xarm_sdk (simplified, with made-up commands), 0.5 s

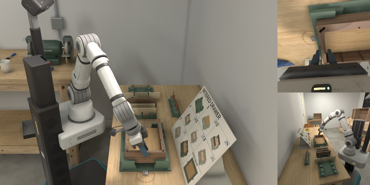R 74 -585 930, 32 -25 -91, 60 80 0, 27. Camera -509 -1266 1717, 55 68 -48, 78 -62 1
arm.set_servo_cartesian([74.1, -585.3, 929.8, 180.0, 24.0, 142.9])
arm.set_gripper_position(207)

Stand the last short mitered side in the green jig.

arm.set_servo_cartesian([120.7, -517.1, 974.0, 180.0, 24.0, 142.7])
arm.set_gripper_position(230)
